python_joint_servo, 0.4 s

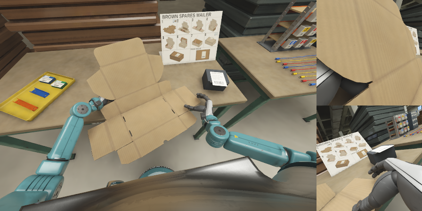R joints 3 54 -44 128 -46 -65 163, 456 -259 853, 81 43 -41, 50 -86 9, 86, tips 15 -4 124, 22 97 125, 4 97 125. L joints 25 22 -18 91 67 -42 17, 564 105 835, 7 -82 -57, -99 1 -13, 96, tips 19 13 123, 21 -105 125, 4 -107 125. Torso joints 268. Base. Head -10 56. Camera 153 -13 1311, 55 -10 -83, -18 -98 0
right.servo_j([0.048, 0.948, -0.760, 2.239, -0.797, -1.134, 2.836])
right.gripper.move(0.086)
right.move_thumb(0.015, -0.004, 0.124)
right.move_index(0.022, 0.097, 0.125)
right.move_middle(0.004, 0.097, 0.125)
left.servo_j([0.431, 0.387, -0.317, 1.593, 1.162, -0.726, 0.295])
left.gripper.move(0.096)
left.move_thumb(0.019, 0.013, 0.123)
left.move_index(0.021, -0.105, 0.125)
left.move_middle(0.004, -0.107, 0.125)
torso.move(0.268)
base.move(0.000, 0.000, 0.000)
head.move(-0.183, 0.974)

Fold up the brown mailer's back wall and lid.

right.move_thumb(0.016, -0.003, 0.124)
left.servo_j([0.467, 0.379, -0.288, 1.530, 1.306, -0.776, 0.289])
left.move_thumb(0.011, 0.012, 0.123)
left.move_index(0.021, -0.106, 0.124)
left.move_middle(0.004, -0.107, 0.126)
